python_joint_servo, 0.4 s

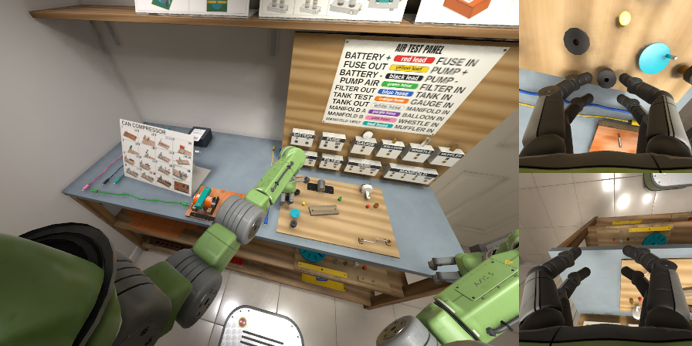R joints 47 -25 86 60 118 150 -16, 358 -494 148, 8 -9 -99, 4 100 -8, 59, tips 18 -42 147, 18 33 147, -18 33 147, -18 -33 147. L joints -20 26 51 14 36 -111 69, 602 11 41, 0 0 -100, -97 -23 0, 38, tips 18 27 147, 18 -27 147, -18 -27 147, -18 27 147. Torso joints 753. Base. Camera 111 16 738, 65 15 -74, 23 -97 0
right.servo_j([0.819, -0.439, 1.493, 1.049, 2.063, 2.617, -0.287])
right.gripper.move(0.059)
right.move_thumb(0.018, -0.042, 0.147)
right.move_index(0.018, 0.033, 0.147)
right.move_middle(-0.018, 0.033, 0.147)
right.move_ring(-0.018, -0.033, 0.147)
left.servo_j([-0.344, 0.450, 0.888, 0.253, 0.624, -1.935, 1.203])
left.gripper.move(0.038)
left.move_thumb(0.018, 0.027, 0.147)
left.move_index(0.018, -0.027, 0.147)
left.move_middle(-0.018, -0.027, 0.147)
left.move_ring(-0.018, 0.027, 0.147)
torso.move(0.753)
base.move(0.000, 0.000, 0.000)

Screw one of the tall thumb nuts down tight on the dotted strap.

right.gripper.move(0.025)
right.move_thumb(0.018, -0.024, 0.147)
right.move_index(0.018, 0.015, 0.147)
right.move_middle(-0.018, 0.015, 0.147)
right.move_ring(-0.018, -0.019, 0.147)
left.servo_j([-0.345, 0.446, 0.895, 0.253, 0.627, -1.939, 1.206])
left.move_thumb(0.019, 0.027, 0.147)
